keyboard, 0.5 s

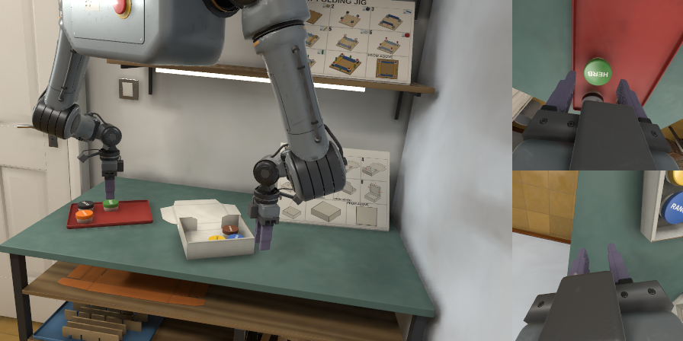R 59 508 982, 0 100 0, -30 0 95, 34. L -478 531 1323, 0 100 0, 30 0 -95, 70. Base. Camera 603, 2 30 96, 100 -8 0

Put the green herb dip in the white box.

L> d2 f38 w1 x6
